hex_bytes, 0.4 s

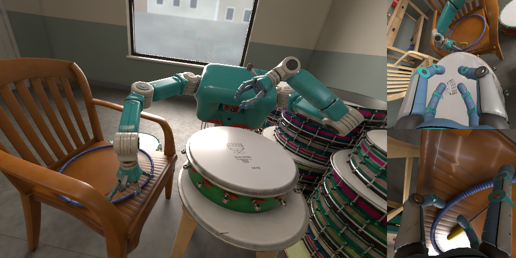R -174 530 467, 1 100 2, -75 -1 66, 33, tips 0 -23 111, 95 0 110, 0 23 111, -95 0 110. L 199 186 624, -77 57 -29, -34 2 94, 37, tips 0 25 123, 25 0 123, 0 -25 123, -26 0 123. Camera 959, 5 46 88, 99 -11 0

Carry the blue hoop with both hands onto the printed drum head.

7FF7FD8587F37FC7FBBCB8008008008008008008008008008008008008007FF800800800800B3D800800800800800800800800800800800800
